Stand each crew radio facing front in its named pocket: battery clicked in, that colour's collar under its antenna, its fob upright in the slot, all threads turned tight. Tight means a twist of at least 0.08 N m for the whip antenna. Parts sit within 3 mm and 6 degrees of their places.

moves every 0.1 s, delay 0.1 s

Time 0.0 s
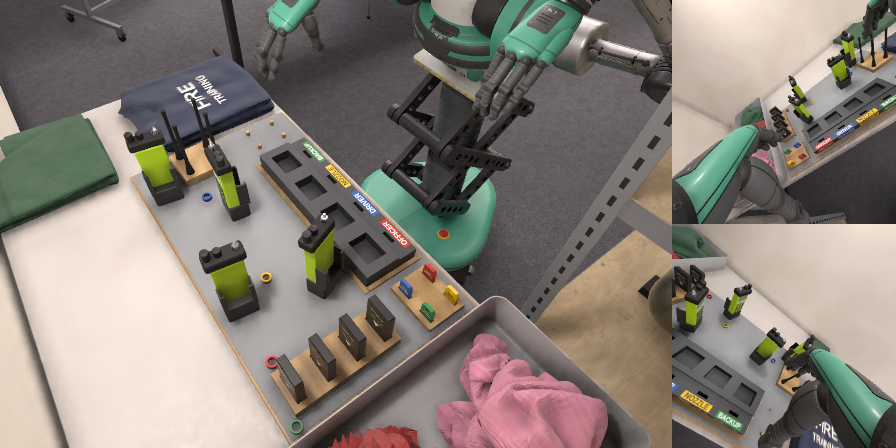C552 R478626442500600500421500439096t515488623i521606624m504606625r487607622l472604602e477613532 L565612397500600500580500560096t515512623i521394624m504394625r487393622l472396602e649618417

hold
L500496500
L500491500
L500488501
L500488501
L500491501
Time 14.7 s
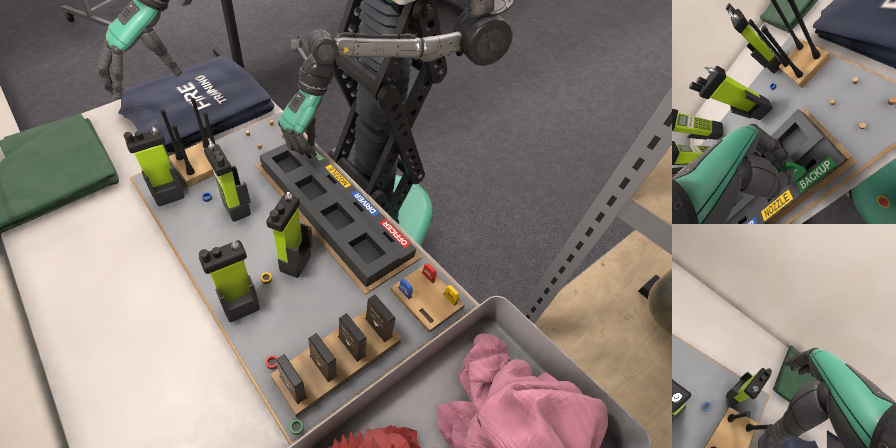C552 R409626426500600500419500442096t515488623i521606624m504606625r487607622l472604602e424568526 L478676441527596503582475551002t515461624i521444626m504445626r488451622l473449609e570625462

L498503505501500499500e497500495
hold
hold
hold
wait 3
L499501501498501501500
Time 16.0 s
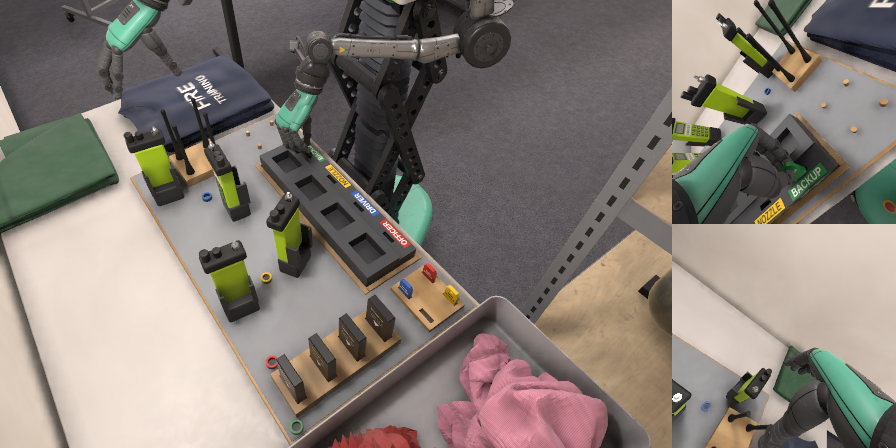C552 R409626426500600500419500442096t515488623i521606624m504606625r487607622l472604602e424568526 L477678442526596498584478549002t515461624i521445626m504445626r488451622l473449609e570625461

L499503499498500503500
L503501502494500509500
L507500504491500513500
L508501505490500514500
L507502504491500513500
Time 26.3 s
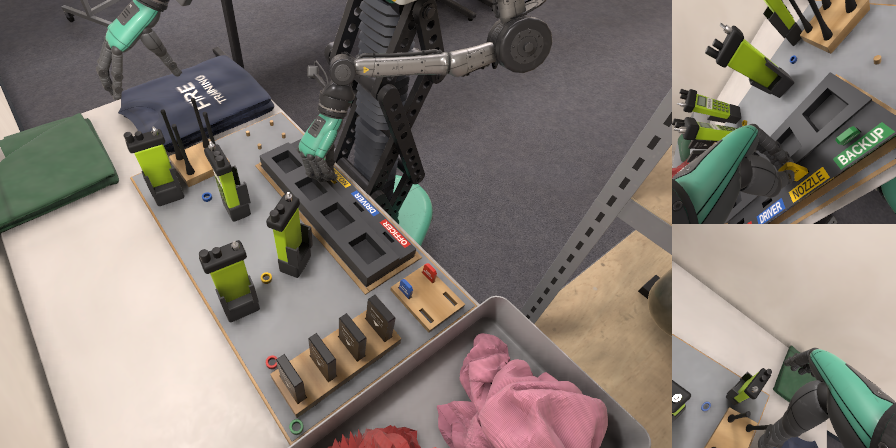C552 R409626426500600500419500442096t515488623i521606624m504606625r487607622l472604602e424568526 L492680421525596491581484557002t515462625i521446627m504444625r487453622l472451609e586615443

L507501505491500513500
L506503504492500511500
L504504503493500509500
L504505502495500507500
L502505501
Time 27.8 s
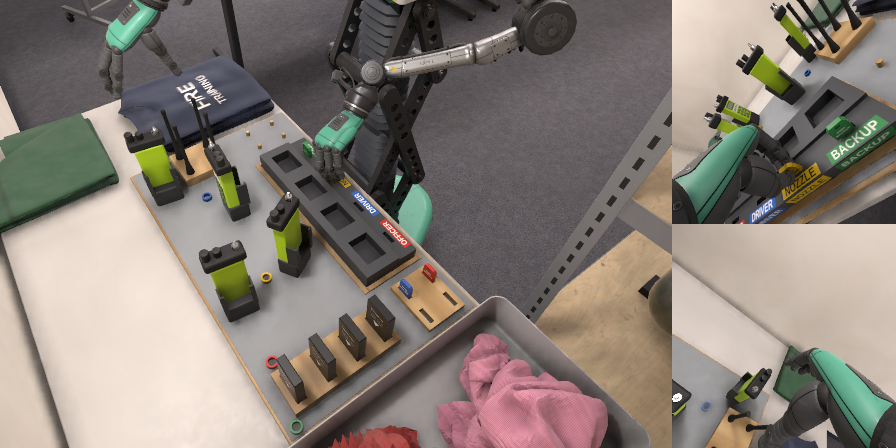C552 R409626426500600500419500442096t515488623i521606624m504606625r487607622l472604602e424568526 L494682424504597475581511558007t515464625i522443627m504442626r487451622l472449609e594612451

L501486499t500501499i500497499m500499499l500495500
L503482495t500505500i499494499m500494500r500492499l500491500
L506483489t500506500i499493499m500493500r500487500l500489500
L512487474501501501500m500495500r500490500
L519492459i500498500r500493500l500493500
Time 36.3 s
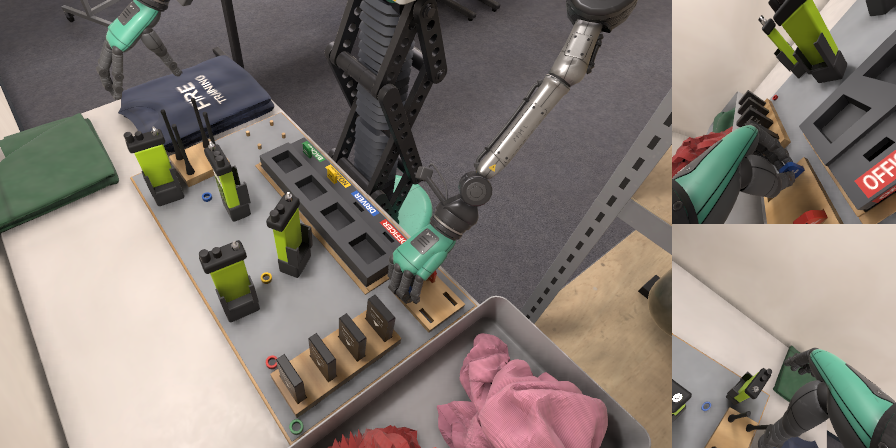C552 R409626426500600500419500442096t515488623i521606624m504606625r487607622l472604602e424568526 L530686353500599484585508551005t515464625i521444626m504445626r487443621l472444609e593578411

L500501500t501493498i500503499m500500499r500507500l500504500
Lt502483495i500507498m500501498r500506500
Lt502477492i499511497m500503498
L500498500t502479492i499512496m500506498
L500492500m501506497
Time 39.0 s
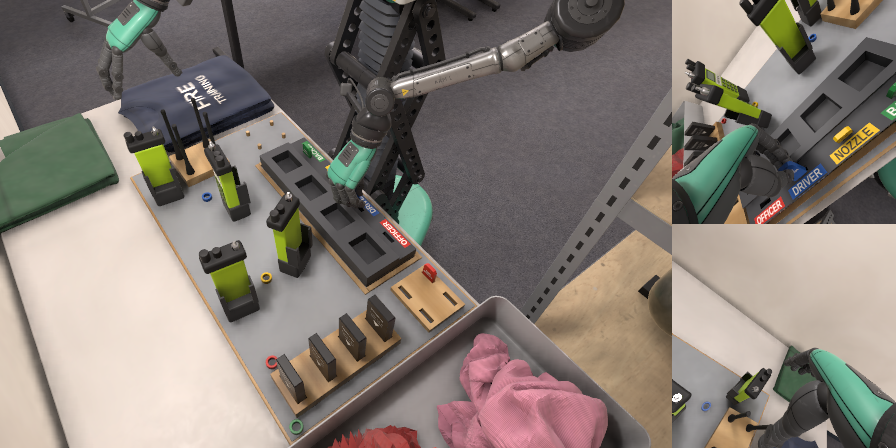C552 R409626426500600500419500442096t515488623i521606624m504606625r487607622l472604602e424568526 L507677402528596504582474550002t515461624i521444626m504444626r487450621l472448609e592589416

L503503500498499504500
L500504499
L498504498
L497504498
L499503500497500503500
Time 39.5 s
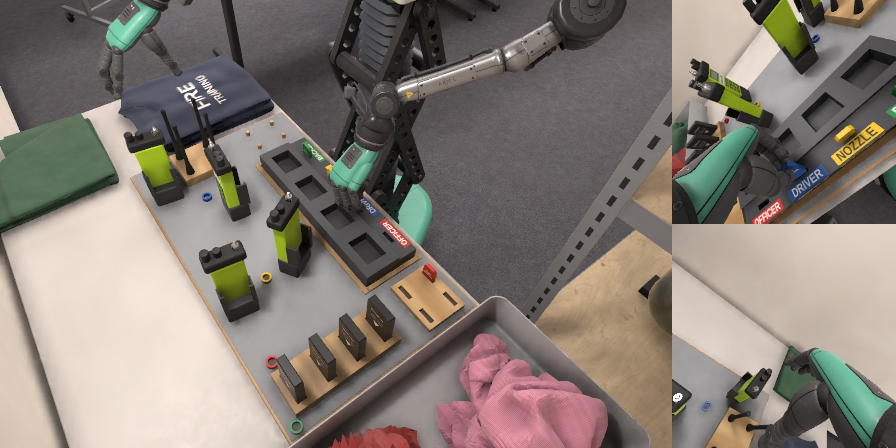C552 R409626426500600500419500442096t515488623i521606624m504606625r487607622l472604602e424568526 L507679401525597502583478552002t515461624i521444625m504444625r487450621l472448609e593590417

L503501502493500509500
L507500504491500513500
L507501505491500514500
L507502505491501513500
L506504503492500510500
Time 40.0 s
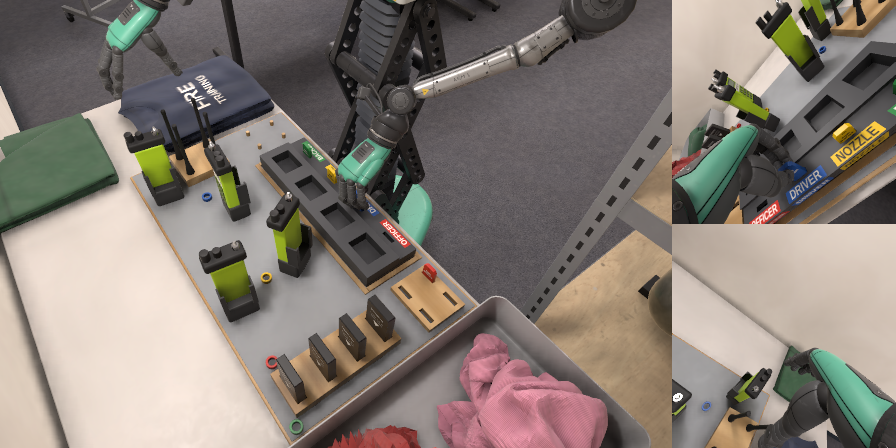C552 R409626426500600500419500442096t515488623i521606624m504606625r487607622l472604602e424568526 L509680402505599489585502553002t515461624i521444625m504444625r487450621l472448609e601590425

L505505502494500508500
L503505501496500506500
L502505501
L501505500499500501500
L500504500
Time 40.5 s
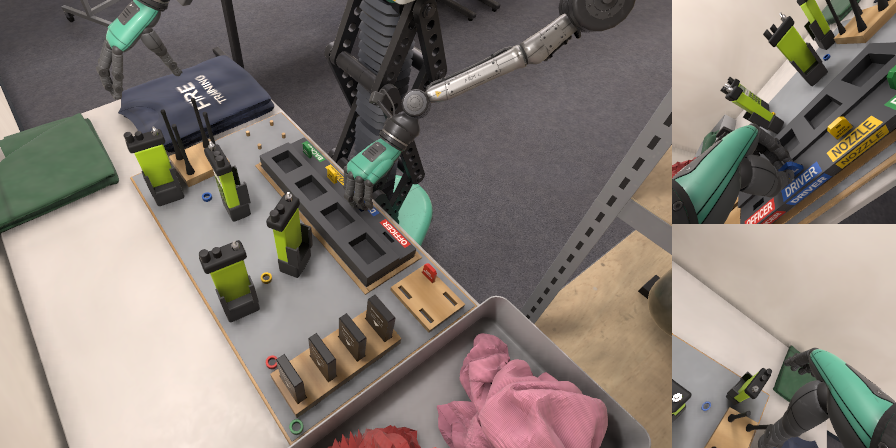C552 R409626427500600500419500442096t515488623i521606624m504606625r487607622l472604602e424568526 L510682403497598482584512552002t515461624i521444625m504444625r487450621l472448609e605594434

hold
hold
Lt502483493i499512495
L500499500t501492497i499506498m500503498
L500498500t500501500i500499500m500499500
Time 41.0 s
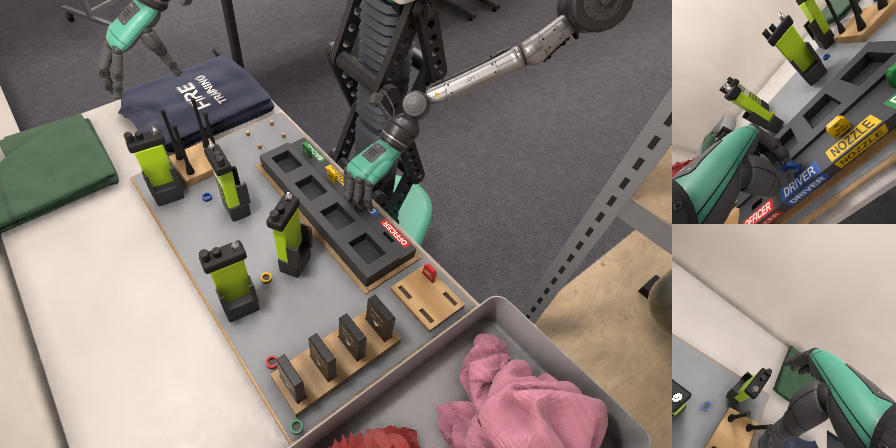C552 R409626426500600500419500442096t515488623i521606624m504606625r487607622l472604602e424568526 L510683403497598482584512552003t515462624i522444625m503444625r487450621l472448609e605594434

Lr500499500l500499500
Lt500501500i500498500m500498500r500498500l500498500
Lt500501500i500498500m500498500r500497500l500497500
L500498501t500503500i500497500m500497500r500496500l500496500
L500492501t500509500i500492500m500492500r500488500l500489500
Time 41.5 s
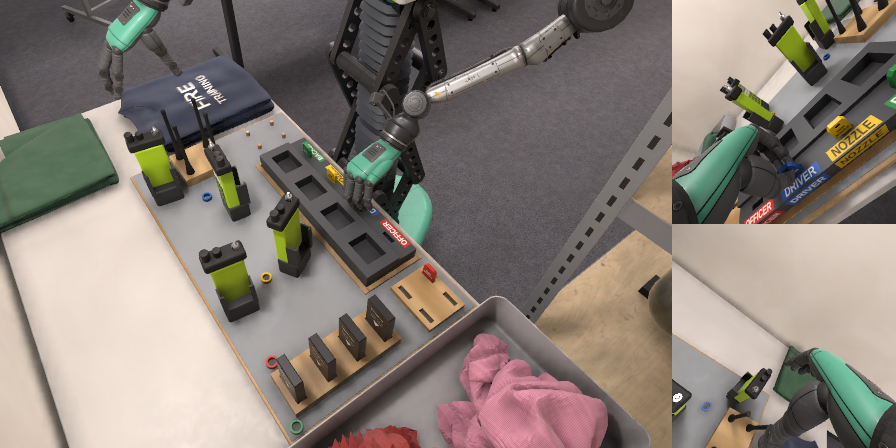C552 R409626426500600500419500442096t515488623i521606624m504606625r487607622l472604602e424568526 L510682403497598482584512552009t515464625i522441625m503441625r487447621l472445609e605594434

L500484499t500502500i500499500m500499500r500493500l500493500
L503475495500500499500t500506500i500495500m500495500r500490500l500493500
L508471489l500494500e506468480
L518476476
L529487462501500499500
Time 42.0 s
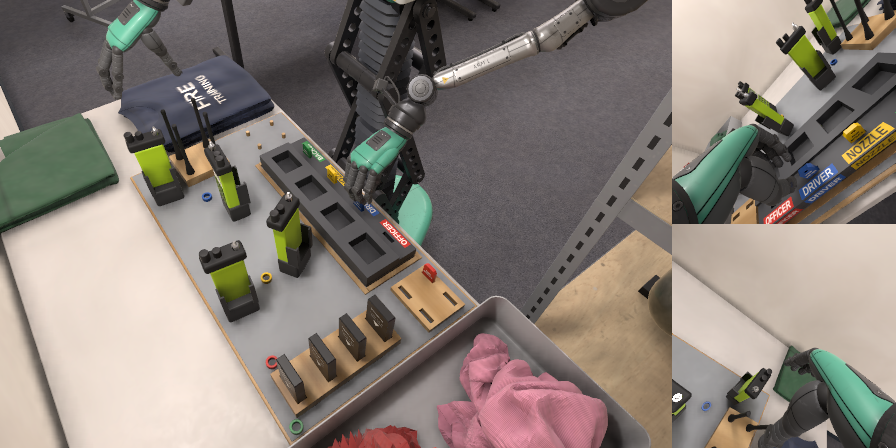C552 R409626426500600500419500442096t515488623i521606624m504606625r487607622l472604602e424568526 L514671398497598482584512553023t514472625i522434625m503434625r487434621l472433609e608581427

L536500451501500498500
L539508447
L539512447500500499500
L538514450500500499500
L532513457500500498500
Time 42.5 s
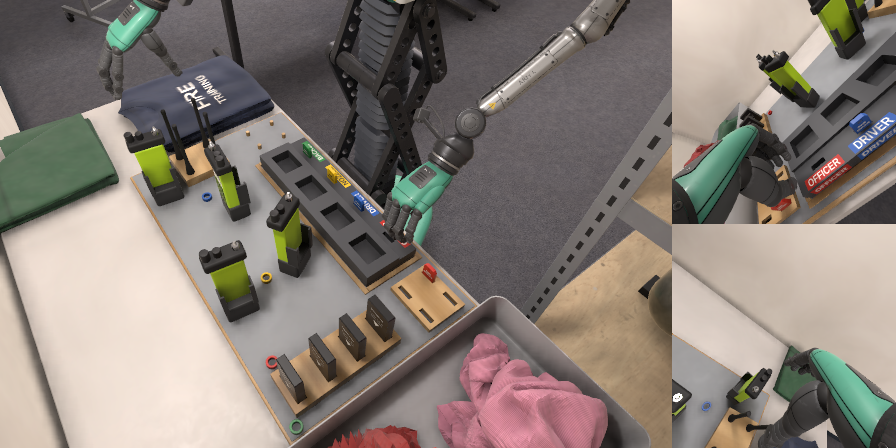C552 R409626426500600500419500442096t515488623i521606624m504606625r487607622l472604602e424568526 L534675373500599484585509553024t514473625i522434625m503434625r487434621l472432609e608571422

L525512466m501500500
L517510478
L510507487
L505503495
hold
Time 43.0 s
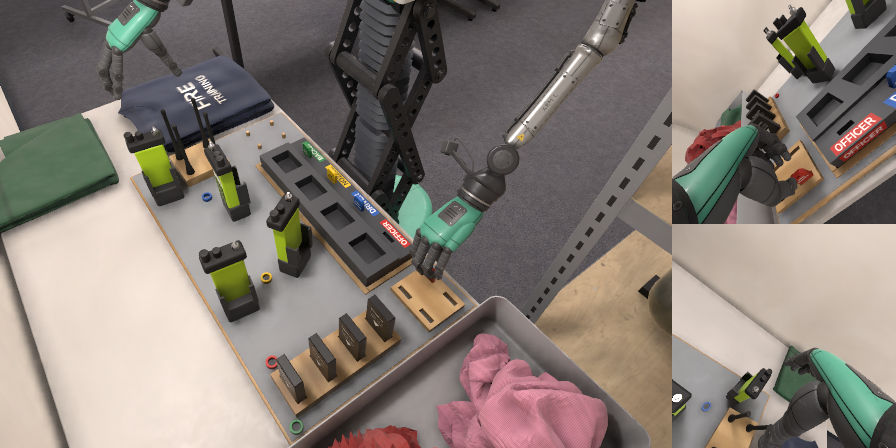C552 R409626426500600500419500442096t515488623i521606624m504606625r487607622l472604602e424568526 L542679362501599484585508553024t514473625i522434625m504434625r487434621l472432609e605571419

hold
hold
L500500500
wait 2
L500504501
L500508501501501500500t501496500i499503500m500503500r500502500l500503500
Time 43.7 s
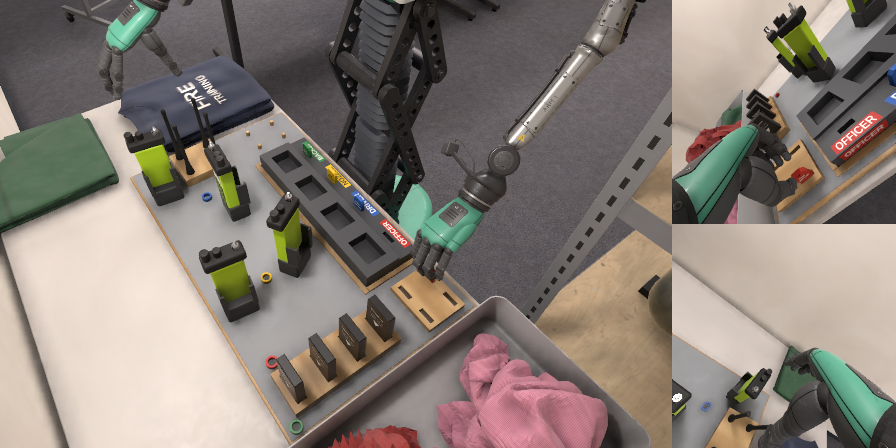C552 R409626426500600500419500442096t515488623i521606624m504606625r487607622l472604602e424568526 L543680362501599484585508553024t514473625i522434625m504434625r487434621l472432609e605572419

L500512500t501494500i499505500m500505500r500504500l500506500
L500514499t500494500i500505500r500504500
L500513500t500495500i500505500m500505500r500504500l500506500
L500509501t500495500i500505500m500505500r500504500l500506500
L500504501t500495500i500505500m500505500r500504500l500506500
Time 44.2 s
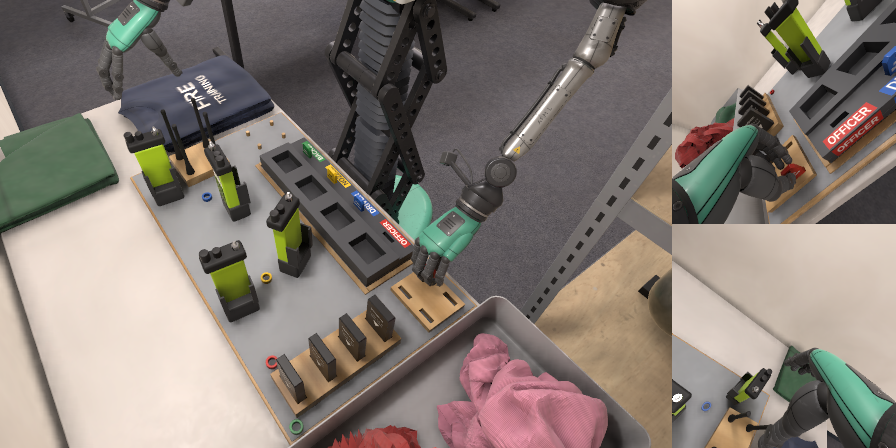C552 R409626426500600500419500442096t515488623i521606624m504606625r487607622l472604602e424568526 L543686362501599485585507552009t515465625i521441626m504441625r487439621l472440610e603577419

L500501500t500495500i500506500m500505500r500504500l501506500
Lt500498500i500506500m500505500r500504500l501505500
Lt500497499i500502499m500501500r500505500
Lt501489496i500504498m500501499r500507500
Lt502481493i499507497m500502498
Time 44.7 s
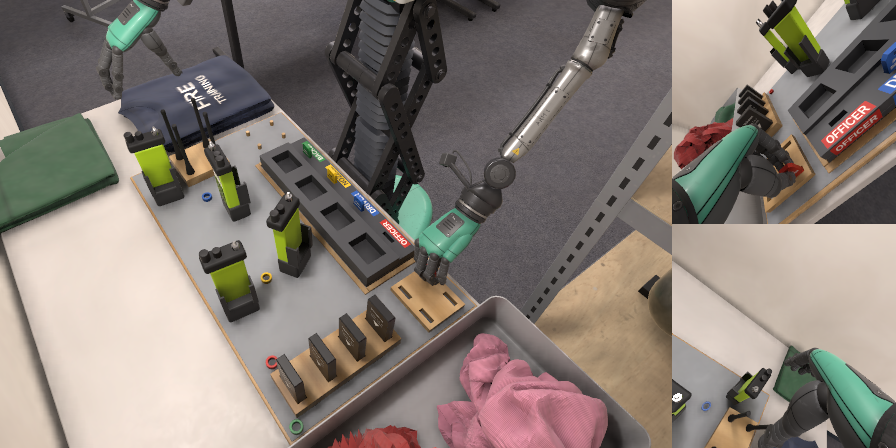C552 R409626426500600500419500442096t515488623i521606624m504606625r487607622l472604602e424568526 L542686362501599485585507552004t515463625i521444626m504444626r487447622l473447610e603577419

Lt502478491i499511495m500505497
Lt502480492i499512495m500506497
L500494500i499513495l500501500
L499487501
L495478505501500499500
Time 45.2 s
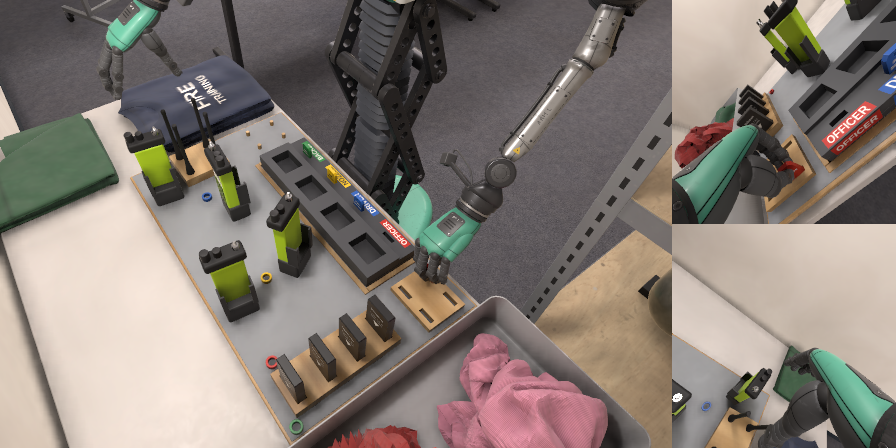C552 R409626426500600500419500442096t515488623i521606624m504606625r487607622l472604602e424568526 L543684362501599484585507552002t515460624i520444626m504444625r487450621l473448610e604575419

L489473509501500498500
L485476513502500497500e503482497
L484484514503500496500e503494501
L485488515504500495500e503500503
L485489515504500495500e501500501
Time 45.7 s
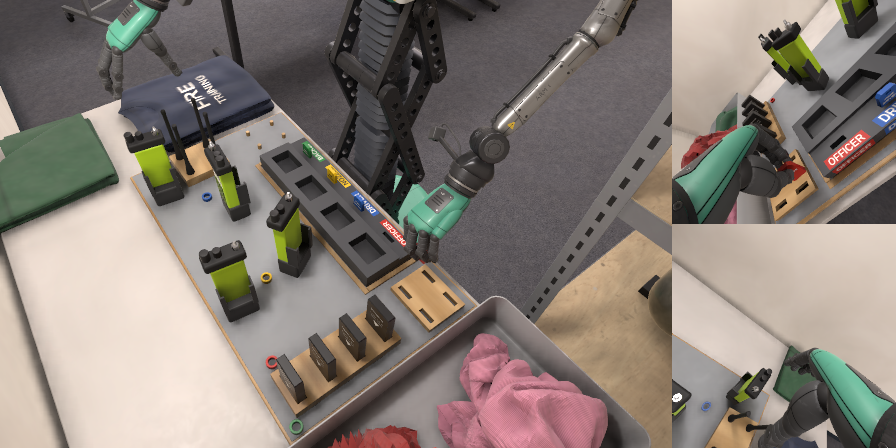C552 R409626426500600500419500442096t515488623i521606624m504606625r487607622l472604602e424568526 L536674368507599488585500552002t515460624i520444626m504444625r487450621l473448610e606568418

L484489516504500495500e499500499
L477495520506500492500e488500488
L471502525509500488500e476502478
L474508521508500488500e473503477
L483512514506499490500t501482493m500507497e480514488
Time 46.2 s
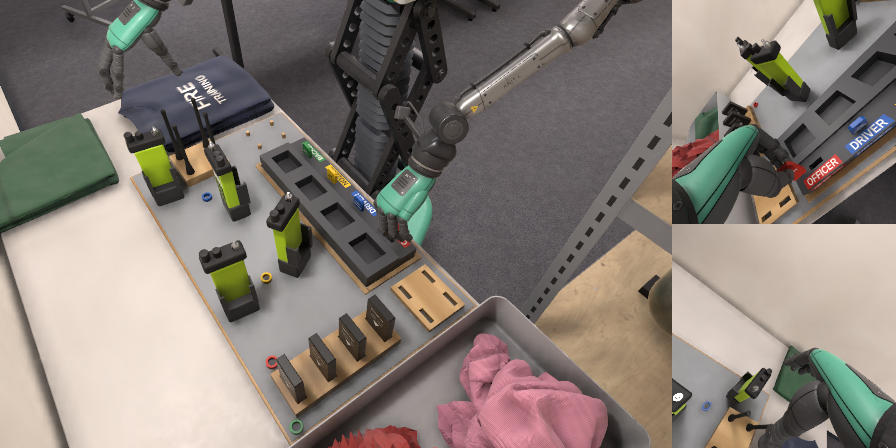C552 R409626426500600500419500442096t515488623i521606624m504606625r487607622l472604602e424568526 L525673379522597500584481551002t515460624i520444626m504444625r487450621l473448610e598569411

L491512508504499494500
L494510506503500497500
L498506503
L499502501
L499500500500500500500
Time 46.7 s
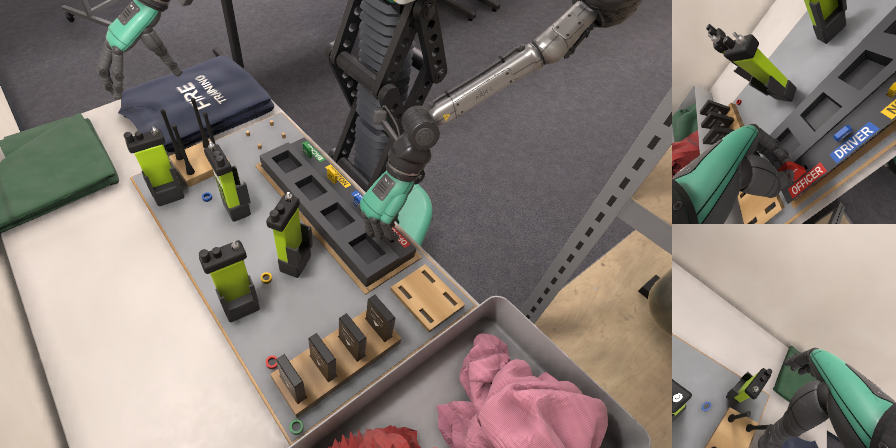C552 R409626426500600500419500442096t515488623i521606624m504606625r487607622l472604602e424568526 L522677381529596505582473551002t515461624i520444626m503444625r487450621l473448610e596576412

L499500500
hold
hold
hold
hold
hold
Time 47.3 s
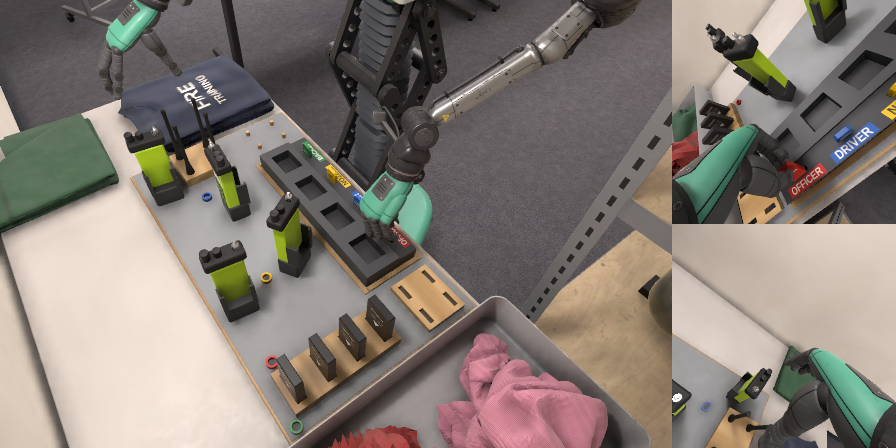C552 R409626426500600500419500442096t515488623i521606624m504606625r487607622l472604602e424568526 L522677381529596505582473551002t515461624i520444626m503444625r487450621l473448610e596577412

L501501500499500501500
L502502501497501503500
L501503501497501504500
L499503500
L498504499
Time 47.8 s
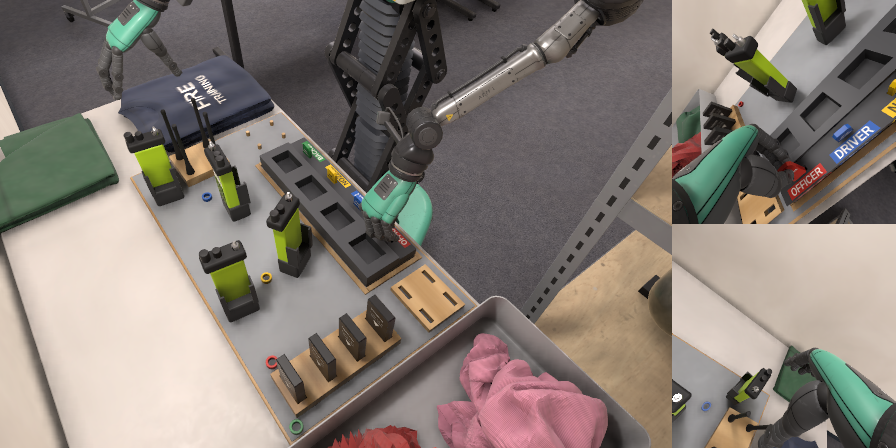C552 R409626426500600500419500442096t515488623i521606624m504606625r487607622l472604602e424568526 L522679381525597501583478551002t515461624i520444626m503444625r487450621l473448610e597577413

L498504498
L500503499497500504500
L504501502493500510500
L506500505491500514500
L508501506491500514500
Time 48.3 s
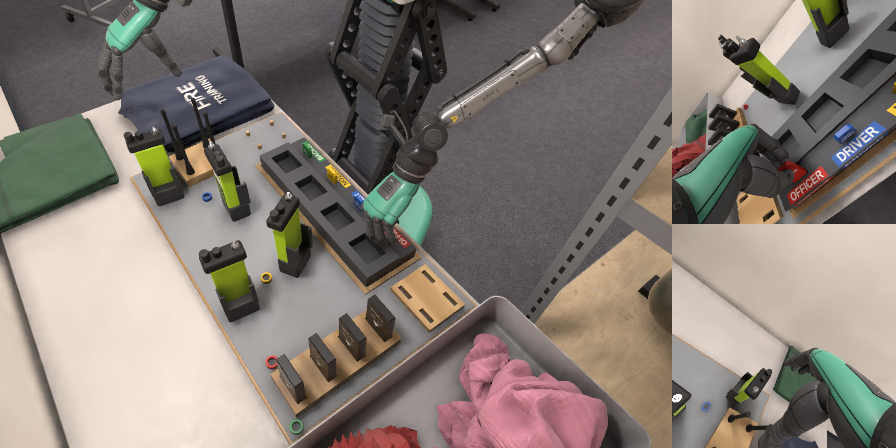C552 R409626426500600500419500442096t515488623i521606624m504606625r487607622l472604602e424568526 L522680381514599494585491552002t515461624i520444626m503444625r487450621l473448610e601579418

L508502504491500512500e522518536
L507503503492500510500
L505504502494500508500
L504506501496500505500
L502506500
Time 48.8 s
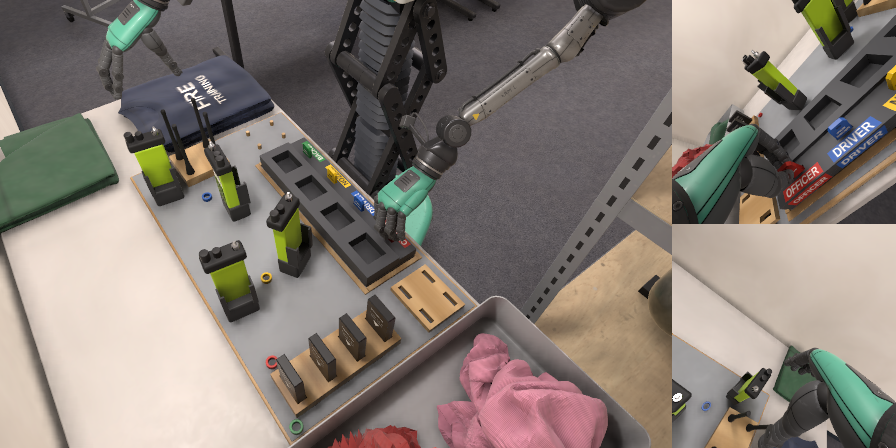C552 R409626426500600500419500442096t515488623i521606624m504606625r487607622l472604602e424568526 L524682383497598482585512551002t515461624i520444626m503444625r487450621l473448610e609588434

L501505500
hold
hold
Lt500483493m501507496
hold
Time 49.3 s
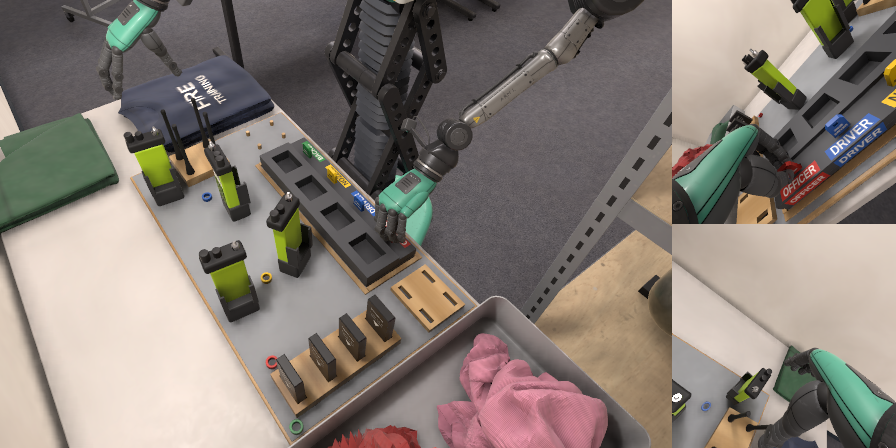C552 R409626426500600500419500442096t515488623i521606624m504606625r487607622l472604602e424568526 L524683383497598481585512551002t515461624i520444626m503444625r487450621l473448610e608589435

Lt500489497i500508497m501505498
L500499500t500498500i500501500m500501500
L500498500t500501500i500499500m499499500r500499500l500499500
Lt500501499i500498500m499498500r500498500l500498500
Lt500501500i500498500m500498500r500497500l500497500
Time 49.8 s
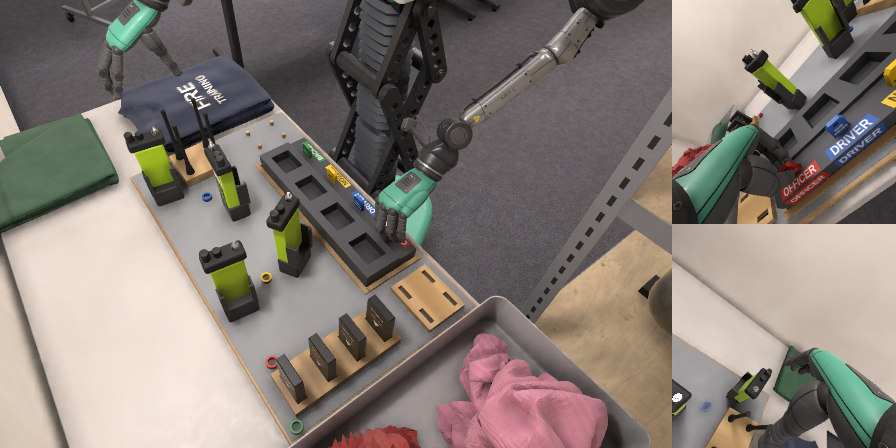C552 R409626426500600500419500442096t515488623i521606624m504606625r487607622l472604602e424568526 L525683383497598481585512551006t515463625i520442626m503443626r487449621l473447609e608589435

Lt500502500i500498500m500497500r500497500l500497500
L499497500t500507500i500494500m500493500r500491500l500491500
L499490501t500509500i500492500m500492500r500486500l500487500
L499483501500498500500t500502500i500499500m501499500r500493500l500493500
L497478500501492500500t500505500i500497500m501497500r500493500l500492500
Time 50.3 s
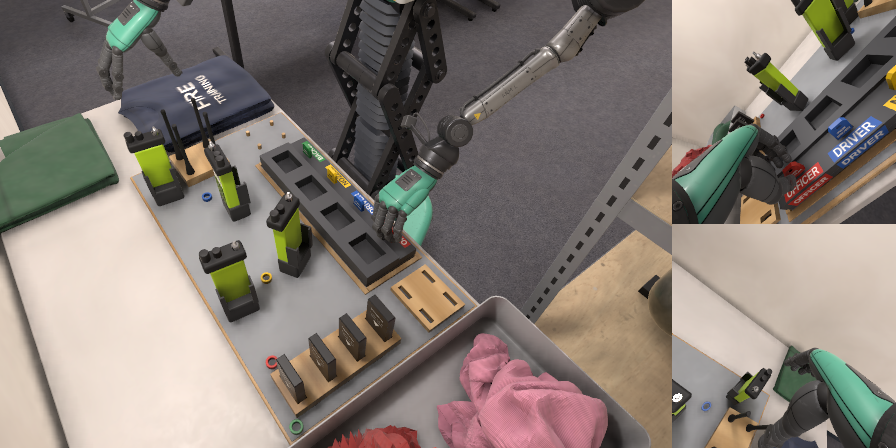C552 R409626426500600500419500442096t515488623i521606624m504606625r487607622l472604602e424568526 L524679383497598481584512552020t515470625i521435626m503435626r487436621l473435610e610587434

L492474497501483500500t500509500i500492500m501492500r500490500l500490500
L483469494502472500500t500515500i500486500m500486500r500488500l500485500e492527518
L473466490503464500500m500489500r500489500
L464463488504459501500i500494499
L457462486503457502500
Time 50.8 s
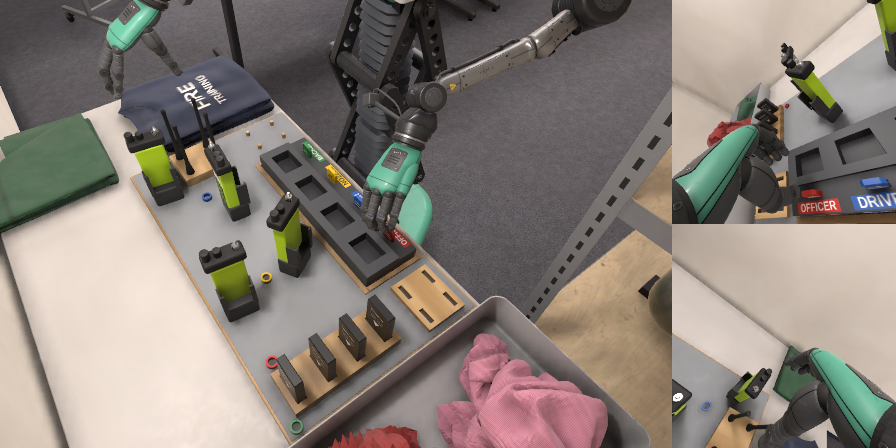C552 R409626427500600500419500442096t515488623i521606624m504606625r487607622l472604602e424568526 L514663379505599487548509587047t515484625i521423626m504422626r487422621l473420610e601602441

L451460486503456502500
L448462487503456502500
L447466490503457503500
L450473493503457503500
L456482495502457503500
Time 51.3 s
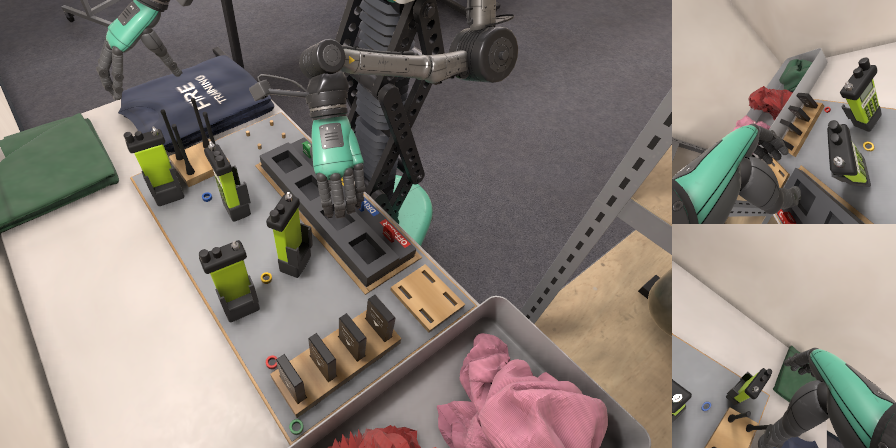C552 R409626426500600500419500442096t515488623i521606624m504606625r487607622l472604602e424568526 L489645373506600497472505596048t515485625i521422625m504422626r487422621l473419610e555619434

L464491497501458503500
L472498498500458503500e430486507
L480503499500461503500e435485517
L488507501500468502500e447485520
L493508502500475501500e464485514
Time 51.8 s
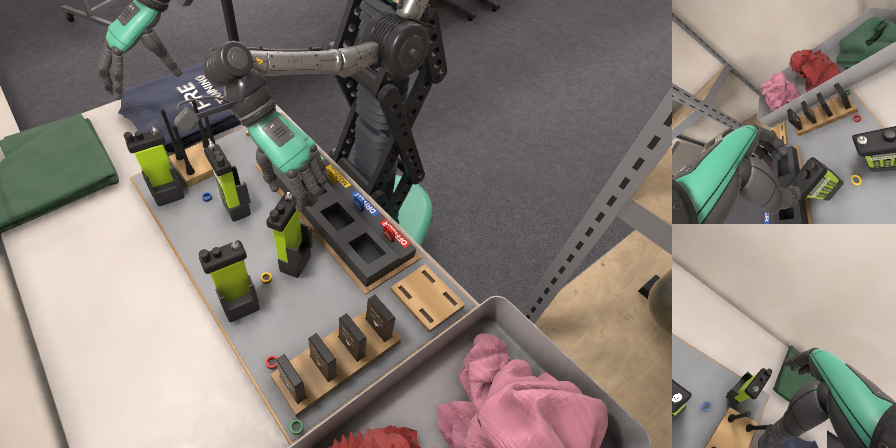C552 R409626426500600500419500442096t515488623i521606624m504606625r487607622l472604602e424568526 L475643371501600501417501555048t515485625i521422625m504422626r487422621l473419610e519612438

L497505501499483501500e479489507
L500503500499490501500e490494503
hold
hold
L500500500
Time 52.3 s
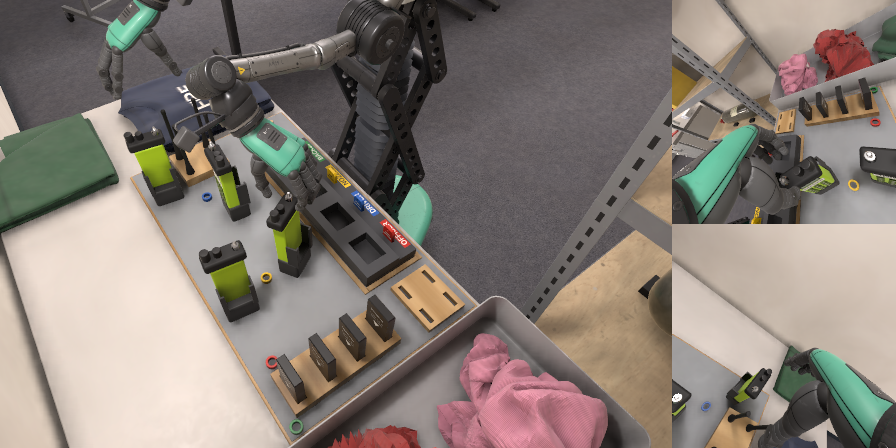C552 R409626426500600500419500442096t515488623i521606624m504606625r487607622l472604602e424568526 L474645372500600500408500540048t515485625i521422625m504422626r487422621l473419610e513609440

hold
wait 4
L500505500
L499510501t500496500i500503500m500503500r500502500l500501500
L499517501t500494500i500505500m500506500r500505500l500503500
L499521501t500494500
